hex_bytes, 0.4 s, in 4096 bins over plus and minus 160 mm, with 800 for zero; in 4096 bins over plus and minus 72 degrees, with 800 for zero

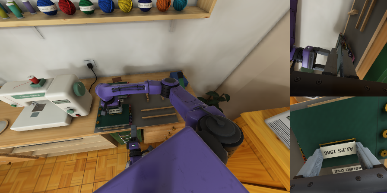R -209 593 317, 0 100 0, -99 0 -12, 79. L -69 598 198, -13 0 99, 10 99 1, 13. Base. Head -31 54. Camera 1425, 0 81 59, 100 0 0

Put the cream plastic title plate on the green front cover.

8008028378008008003FC800800800800800800DBA800800800800800
